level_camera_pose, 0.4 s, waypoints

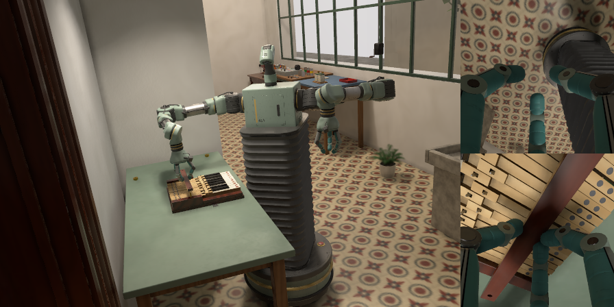R -305 671 1721, 6 100 -2, -97 5 -25, 16, tips 0 -25 146, 7 9 141, -7 9 142. L 363 551 1568, 0 100 0, -98 0 -18, 32, tips 0 24 147, 20 -12 147, -21 -12 147. Base. Camera 771, -4 31 95, 99 12 0
R424668680506600498403505475016t500500500i500500500m500500500 L591638642500600500402500482032t500500500i500500500m500500500 B500500500

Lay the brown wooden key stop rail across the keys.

R423669680506600497403505475000t500532481i500478493m500478493 L591638642500600500402500482031m501500500
